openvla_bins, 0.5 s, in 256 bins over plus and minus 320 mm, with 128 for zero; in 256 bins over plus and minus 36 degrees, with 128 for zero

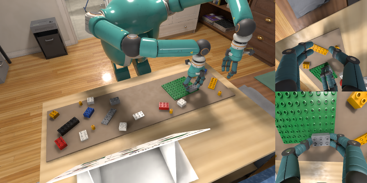R 290 -26 890, 6 70 71, 89 -36 29, 41, tips 0 -30 145, 12 29 146, -12 29 146. L 465 -100 866, 5 72 69, -10 69 -71, 40, tips 0 29 145, 12 -28 146, -12 -28 146. Base. Camera 1436, -5 -71 -70

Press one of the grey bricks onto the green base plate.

128 126 126 128 128 128 53 128 128 128 128 128 128 128 128 128 128 128 128 128 128 128 81 128 128 128 128 128 128 128 128 128 128 128 128
